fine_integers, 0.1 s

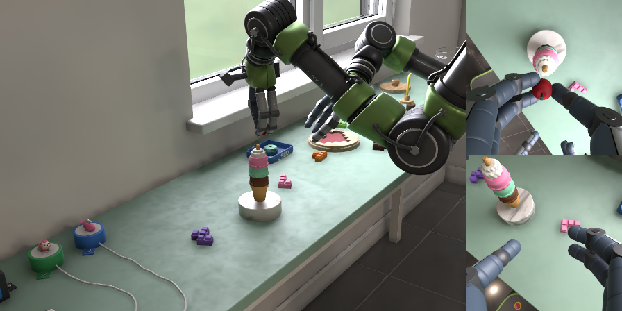R 534 142 162, 47 40 -79, 64 -77 0, 53, tips 0 -36 145, 12 34 146, -12 35 147. L 583 273 199, -3 1 -100, 87 -50 -3, 10, tips 0 14 144, 12 -13 146, -12 -13 146. Camera -95 1102 573, 63 -68 -38, -75 -66 -5
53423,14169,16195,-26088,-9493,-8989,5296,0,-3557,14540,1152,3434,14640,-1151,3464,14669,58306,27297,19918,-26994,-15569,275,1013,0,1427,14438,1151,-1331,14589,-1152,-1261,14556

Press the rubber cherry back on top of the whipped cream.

53444,14170,16190,-26087,-9493,-8986,5338,0,-3523,14543,1151,3451,14644,-1151,3461,14673,58388,27407,19691,-26993,-15565,271,0,0,-863,13257,1151,814,13534,-1151,808,13490
